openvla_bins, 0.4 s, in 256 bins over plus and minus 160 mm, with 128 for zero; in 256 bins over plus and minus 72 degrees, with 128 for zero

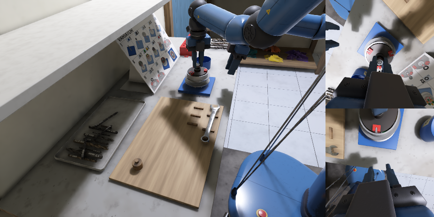R 300 -174 895, -17 76 62, 4 -63 78, 36. L 157 -202 908, 9 78 62, -99 14 -4, 18. Base. Camera 544, -9 -78 -62

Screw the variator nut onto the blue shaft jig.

128 128 128 128 128 128 97 128 128 128 133 171 163 22 128 128 128
